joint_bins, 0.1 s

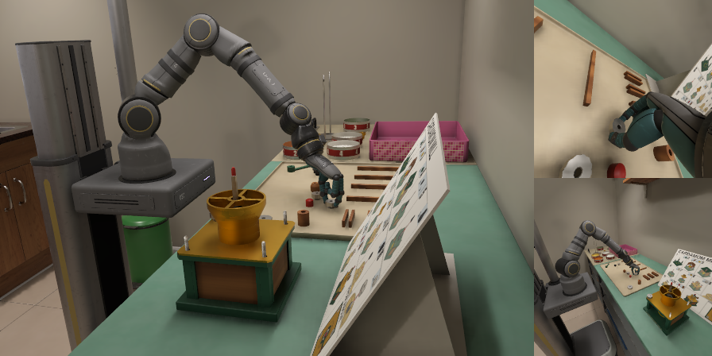R joints -31 38 -28 106 -36 17 81, 547 -1 822, -1 0 -100, 80 -60 -1, 10, tips 13 24 104, 13 57 105, 6 36 56. Torso joints 510. Base. Camera 707 -1046 1203, -28 92 -29, 96 27 -6

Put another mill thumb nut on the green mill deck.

129 124 129 129 127 129 125 0 128 127 129 128 128 128 128 128 127 128 128 128 128
